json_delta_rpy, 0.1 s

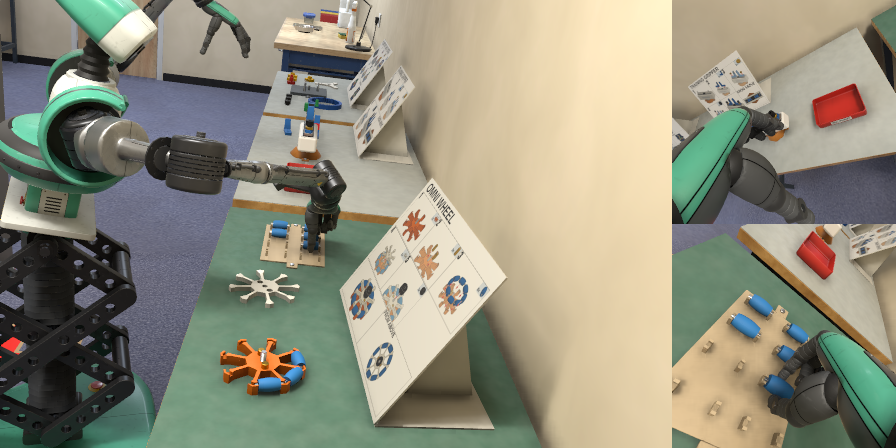R 538 -225 23, 0 1 -100, 31 95 0, 9, tips 15 29 125, 15 64 125, 6 43 74, -10 40 66, -22 39 60. L 420 328 348, 0 0 -100, -100 0 0, 96, tips 15 12 123, 21 -106 124, 4 -106 125, -13 -107 122, -28 -104 102. Base. Camera 43 -1565 663, 35 86 -38, 94 -33 13

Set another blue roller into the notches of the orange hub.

{"right": {"position": {"x": -0.7, "y": -0.7, "z": 7.8}, "grip": 0.00, "thumb": {"thumb_x": 0.4, "thumb_y": 5.5, "thumb_z": -2.0}, "index": {"index_x": 0.3, "index_y": -4.9, "index_z": -2.1}, "middle": {"middle_x": 0.1, "middle_y": -0.1, "middle_z": -2.2}, "ring": {"ring_x": 0.0, "ring_y": 0.0, "ring_z": -2.0}, "little": {"little_x": 0.8, "little_y": 0.0, "little_z": -2.1}}}
